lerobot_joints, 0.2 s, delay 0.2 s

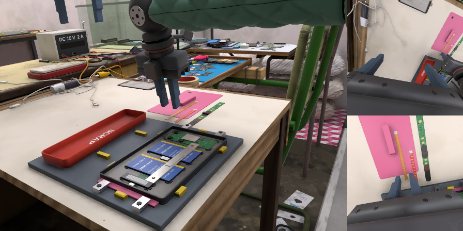R joints 89 13 -92 93 77 -87 87, 776 155 40, 19 -2 -98, -11 -99 0, 23. L joints 107 59 -94 99 100 -99 40, 778 400 235, 0 0 -100, 0 -100 0, 110. Torso joints 468. Camera 239 -161 253, 80 46 -37, 48 -88 -6
{"right_j1.pos": 89.1, "right_j2.pos": 13.1, "right_j3.pos": -92.0, "right_j4.pos": 93.3, "right_j5.pos": 77.4, "right_j6.pos": -87.1, "right_j7.pos": 86.9, "right_grip.pos": 21, "left_j1.pos": 106.8, "left_j2.pos": 59.0, "left_j3.pos": -94.1, "left_j4.pos": 99.0, "left_j5.pos": 99.8, "left_j6.pos": -98.6, "left_j7.pos": 40.4, "left_grip.pos": 100, "t1.pos": 467.6}

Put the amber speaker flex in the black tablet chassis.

{"right_j1.pos": 88.8, "right_j2.pos": 13.1, "right_j3.pos": -92.2, "right_j4.pos": 93.3, "right_j5.pos": 77.2, "right_j6.pos": -87.0, "right_j7.pos": 86.9, "right_grip.pos": 15, "left_j1.pos": 106.8, "left_j2.pos": 59.0, "left_j3.pos": -94.1, "left_j4.pos": 99.0, "left_j5.pos": 99.8, "left_j6.pos": -98.6, "left_j7.pos": 40.4, "left_grip.pos": 100, "t1.pos": 467.5}
